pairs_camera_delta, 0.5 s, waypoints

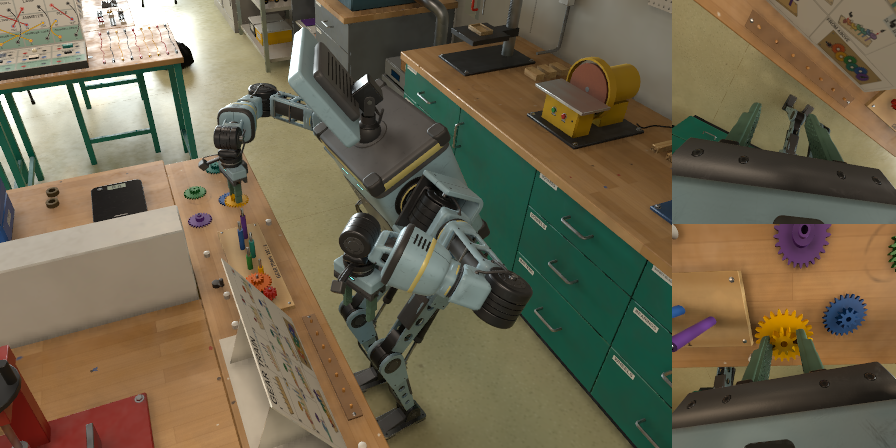R -317 -89 1816, 0 79 61, -53 -51 67, 33. L 51 186 1281, 1 79 62, -70 -43 57, 60. Base. Camera 1131, -1 -79 -62

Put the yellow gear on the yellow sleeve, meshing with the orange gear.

R: position x=+30 y=-6 z=-115 rotation rx=+0.2 ry=+0.5 rz=+0.2 grip=-11 | L: position x=+0 y=+1 z=+0 rotation rx=+0.2 ry=+0.4 rz=+0.3 | base forward=+0 left=+0 turn_left=+0.0
